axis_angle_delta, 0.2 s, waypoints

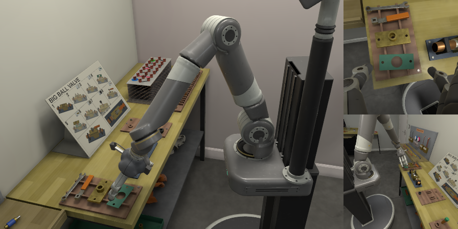R 546 128 88, 37 -21 -90, -46 -89 2, 133, tips 0 -79 176, 30 125 157, 0 77 178, -30 124 157. Base. Camera 306 1044 932, 5 -85 -52, -100 -3 -4

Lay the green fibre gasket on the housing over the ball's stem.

position: -0.1 1.1 -0.6; rotation: 0.11 0.22 -0.97 2.1; gripper: 13.4; thumb: 0.0 0.1 0.0; index: 0.0 0.0 0.0; middle: 0.0 0.0 0.0; ring: 0.0 0.0 0.0
base: 0.0 0.0 0.0
